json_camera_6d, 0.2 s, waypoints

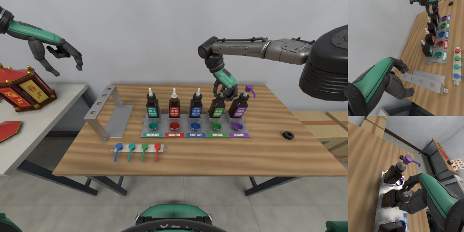R 227 -95 550, -1 68 73, 89 34 -30, 42, tips 16 18 125, 25 75 125, 6 76 126, -10 42 56, -22 41 51. L -369 -163 401, 0 68 73, -73 50 -47, 52, tips 15 -13 124, 23 -80 125, 6 -80 125, -10 -40 66, -22 -39 60. Base. Head 0 41. Camera 518, 0 -68 -73
{"right": {"position": [0.227, -0.095, 0.550], "rotation": [0.453, -0.652, 0.608, 0.891, 0.337, -0.303], "gripper": 0.042, "thumb": [0.016, 0.018, 0.125], "index": [0.025, 0.075, 0.125], "middle": [0.006, 0.076, 0.126], "ring": [-0.010, 0.042, 0.056], "little": [-0.022, 0.041, 0.051]}, "left": {"position": [-0.369, -0.163, 0.401], "rotation": [0.685, 0.533, -0.496, -0.728, 0.500, -0.468], "gripper": 0.052, "thumb": [0.015, -0.013, 0.124], "index": [0.023, -0.080, 0.125], "middle": [0.006, -0.080, 0.125], "ring": [-0.010, -0.040, 0.066], "little": [-0.022, -0.039, 0.060]}, "base": [0.000, 0.000, 0.000], "head": [-0.001, 0.722]}

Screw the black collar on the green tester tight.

{"right": {"position": [0.229, -0.094, 0.550], "rotation": [-0.001, -0.732, 0.682, 1.000, 0.003, 0.004], "gripper": 0.048, "thumb": [0.015, 0.014, 0.124], "index": [0.024, 0.077, 0.125], "middle": [0.006, 0.077, 0.126], "ring": [-0.010, 0.040, 0.062], "little": [-0.021, 0.040, 0.056]}, "left": {"position": [-0.369, -0.163, 0.401], "rotation": [0.685, 0.534, -0.496, -0.728, 0.500, -0.468], "gripper": 0.052, "thumb": [0.015, -0.013, 0.124], "index": [0.023, -0.080, 0.125], "middle": [0.006, -0.080, 0.125], "ring": [-0.010, -0.041, 0.066], "little": [-0.021, -0.039, 0.060]}, "base": [0.000, 0.000, 0.000], "head": [-0.001, 0.722]}
